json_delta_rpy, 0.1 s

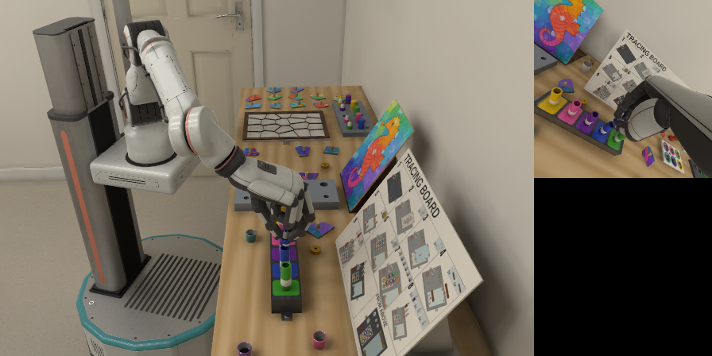R 630 -449 152, 12 1 -99, 95 29 12, 5, tips 21 53 176, 34 77 178, 8 81 178, -14 61 79, -32 60 72. Base. Camera 833 -1225 766, -25 82 -52, 96 28 -2

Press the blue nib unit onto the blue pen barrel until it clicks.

{"arm": {"position": {"x": -0.5, "y": 1.0, "z": -0.6}, "rotation": {"roll": -0.5, "pitch": -0.2, "yaw": 0.0}, "grip": 0.00}}
